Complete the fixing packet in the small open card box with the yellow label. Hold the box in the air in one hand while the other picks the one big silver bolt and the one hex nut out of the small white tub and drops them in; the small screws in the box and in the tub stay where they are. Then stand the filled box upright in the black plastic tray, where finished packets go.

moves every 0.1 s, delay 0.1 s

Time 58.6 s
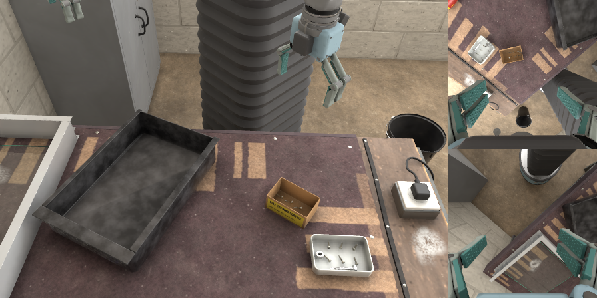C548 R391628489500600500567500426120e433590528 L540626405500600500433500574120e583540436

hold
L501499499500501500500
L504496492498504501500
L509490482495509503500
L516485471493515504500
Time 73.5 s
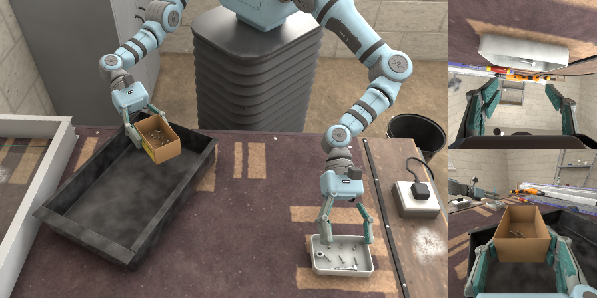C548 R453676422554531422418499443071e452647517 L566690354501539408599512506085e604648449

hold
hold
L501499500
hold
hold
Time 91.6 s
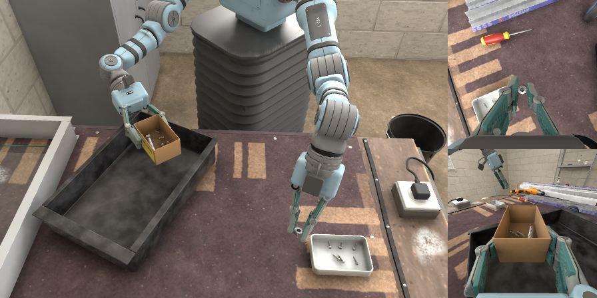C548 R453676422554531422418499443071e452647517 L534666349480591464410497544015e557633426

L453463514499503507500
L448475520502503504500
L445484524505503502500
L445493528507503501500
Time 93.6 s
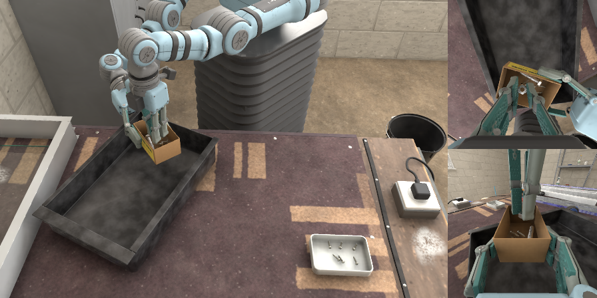C548 R453676422554531422418499443071e452647517 L457667413502600501420501560015e501622450

hold
hold
hold
L500500500500500500510
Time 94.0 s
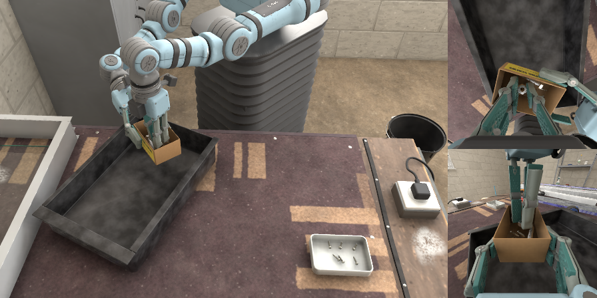C548 R453676422554531422418499443071e452647517 L457670413502600501420501560015e501625451

hold
hold
hold
L500496500
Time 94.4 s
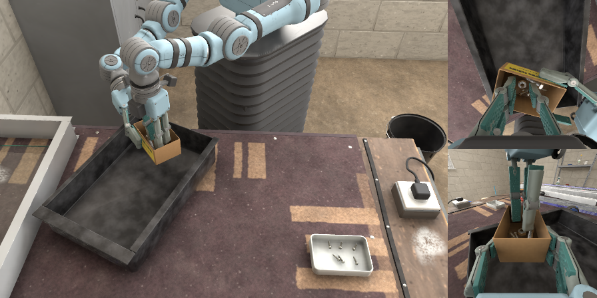C548 R453676422554531422418499443071e452647517 L457670413502600502420501560026e501625450

L500491500
L500487501
L501486501
L500488501
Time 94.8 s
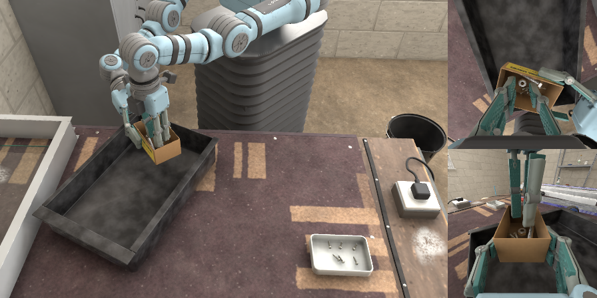C548 R453676422554531422418499443071e452647517 L457668413502600501420501560026e501623450

L501494500
L500498500
hold
hold
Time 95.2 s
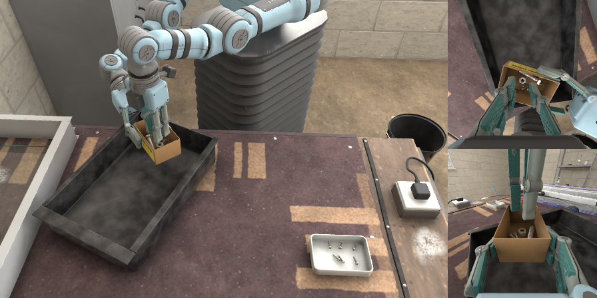C548 R453676422554531422418499443071e452647517 L457664413502600501420501560026e501620450

hold
L501494500500493500540
L502489499501485501540
L503491498502476501540
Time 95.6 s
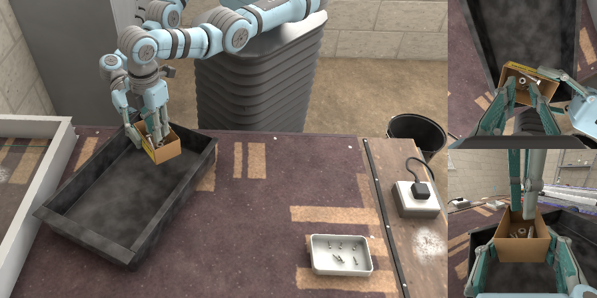C548 R453676422554531422418499443071e452647517 L457664413502600501419501558026e501620450

L504498497502470501540
L504502496502466501538
L504504496503464501500
L504503497503465501500
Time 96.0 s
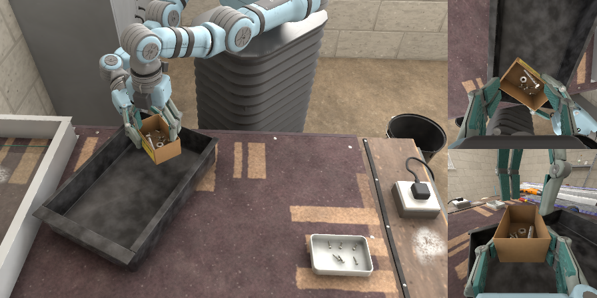C548 R453676422554531422418499443071e452647517 L459662412499600504402498522090e502619448

L504503497503466500500
L505504497504466500500
L505506497504466499500
L503514499503472499500
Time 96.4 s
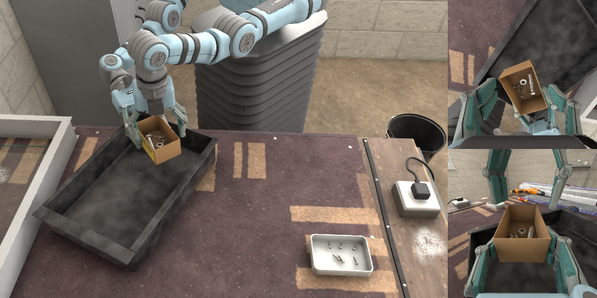C548 R453676422554531422418499443071e452647517 L460663410496600508404498472094e504622446

L501521500502480499500
L500525501501488500500
L499523502
L499515502
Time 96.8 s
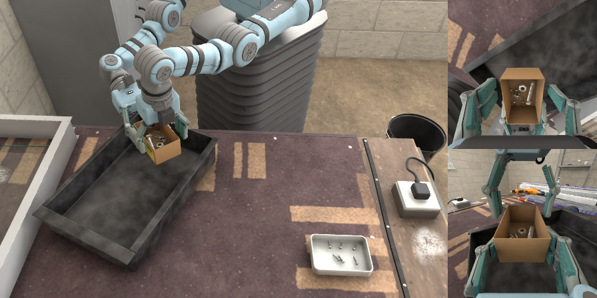C548 R453676422554531422418499443071e452647517 L461671410494599510418501443094e506628446

hold
hold
hold
L501500500500500500473
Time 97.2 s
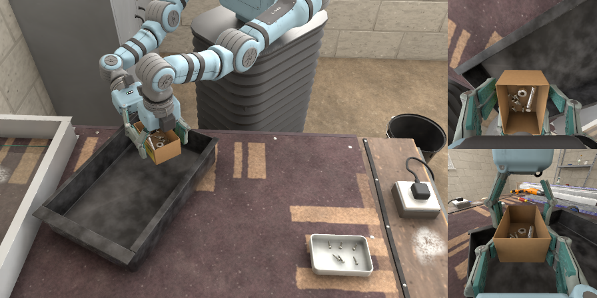C548 R453676422554531422418499443071e452647517 L461675410494599509418500443094e506631446

hold
L500500500
hold
hold
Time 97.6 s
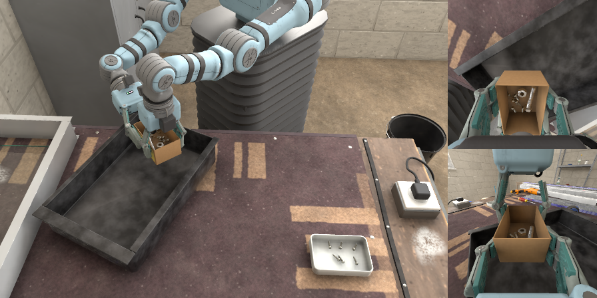C548 R453676422554531422418500443071e452647517 L461675410494599509418500443071e506631446

hold
L500500501500500500495
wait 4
R500499500500501500519
hold
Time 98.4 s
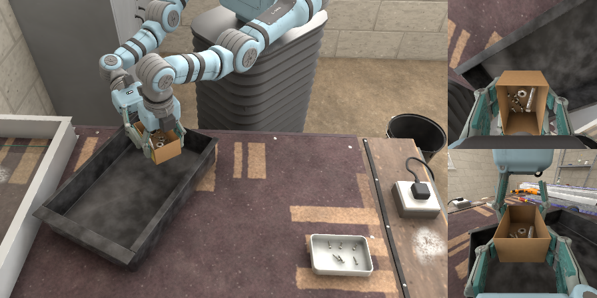C548 R453676422554531422418499443071e452647517 L461675410494599509418500443070e506631446

hold
hold
hold
hold
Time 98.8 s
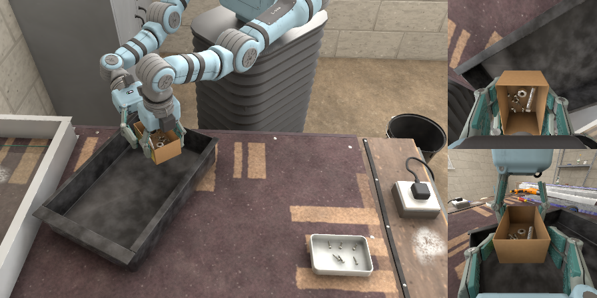C548 R453676422554531422418499443090e453648518 L461675410494599509418500443070e506631446

R498497504 L501499500
R493491511
R488486519 L500506501500498500500
R484481525 L498518503501494500500
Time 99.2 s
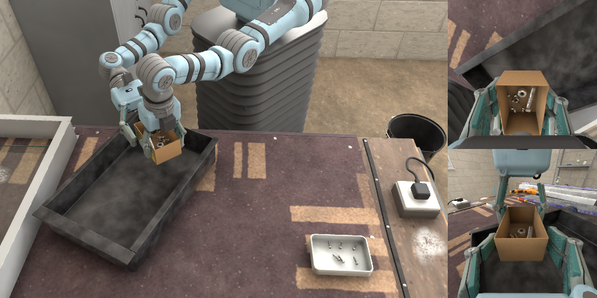C548 R451675423553531422417499444090e453651519 L461675410494599509418500443070e506631446

R483481526 L498530504501490500500
R487484521 L498536504500489500500
R492489514 L498537503500491500500
R497495506 L499533502500494500500
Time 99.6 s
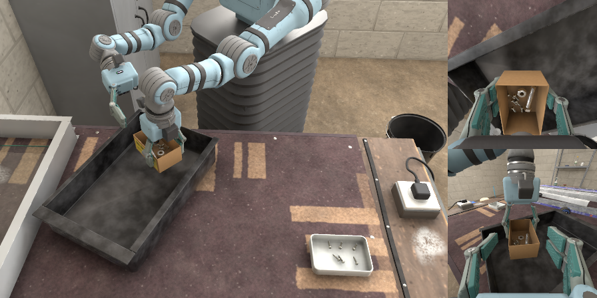C548 R445668433553532421417499444090e452658525 L460686412493599510425501433070e507637448

L499528501
L499522501
L499516500
L500509500
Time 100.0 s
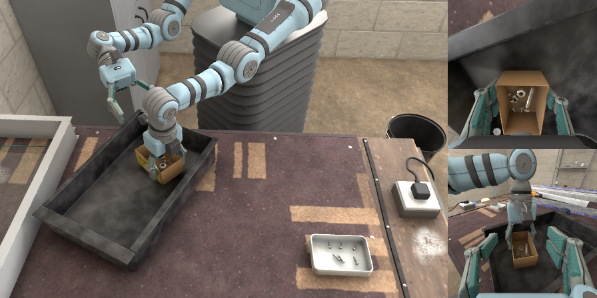C548 R444666434554531422418499443090e451658525 L460698412493599510429502430070e507641449

L500504500
hold
hold
hold
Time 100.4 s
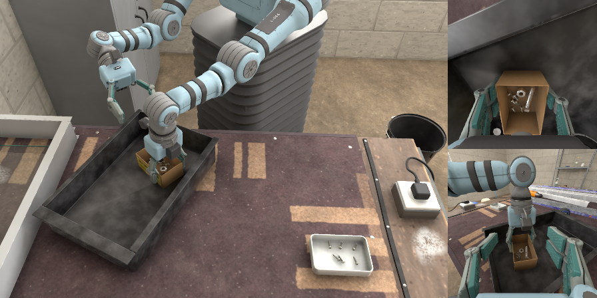C548 R444666435554531422418499443090e451658525 L460701412493599509429501430070e507641449

L500500500500500500519
hold
hold
hold
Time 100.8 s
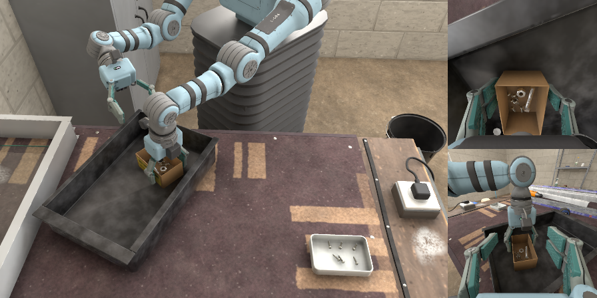C548 R444666435554531422418499443090e451658525 L460701412493599509429502430089e507641449

hold
hold
L500492500
L500478500
L500464500
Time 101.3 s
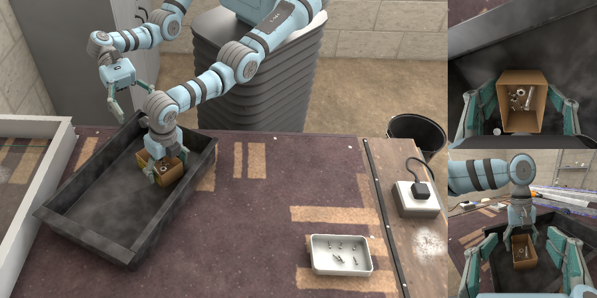C548 R444666434554531422418499443090e451658525 L460699412493599509429501430090e507641449

L500454501
L500452501
L501460501
L501472501
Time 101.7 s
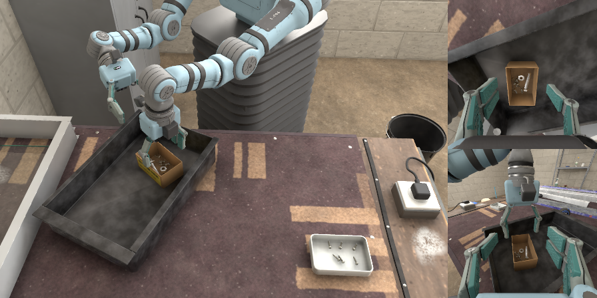C548 R444666435554531422418499443090e451658525 L460681412492599509429501430090e506638448

L500486500
hold
hold
hold
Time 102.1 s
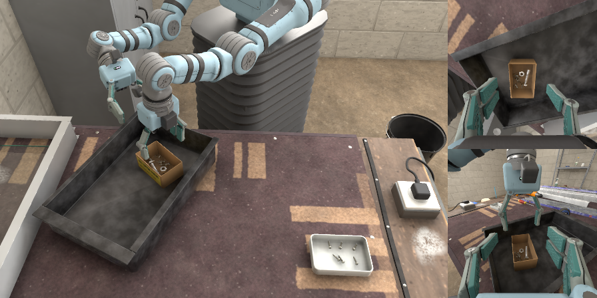C548 R444666435554531422418499443090e451658525 L460676412493599509429501430090e506634447

hold
hold
hold
hold
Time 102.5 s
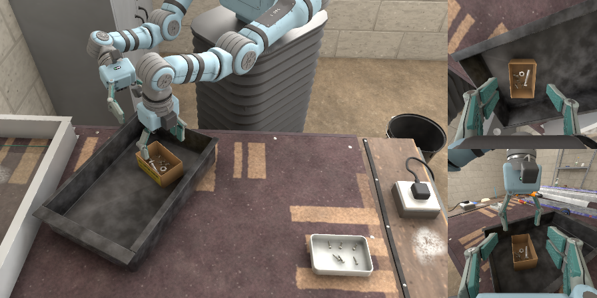C548 R444666435554531422418499443090e451658525 L460676412493599509429501430090e506634447

hold
hold
hold
hold
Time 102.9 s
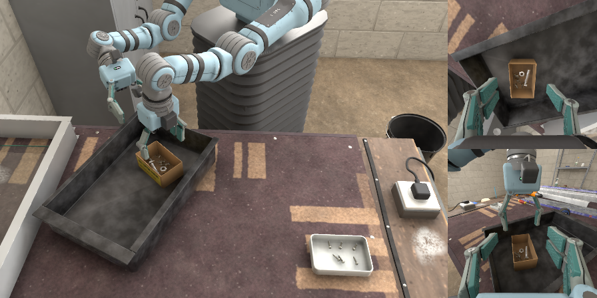C548 R444666434554531422418499443090e451658525 L460676412493599509429501430090e506634447

done
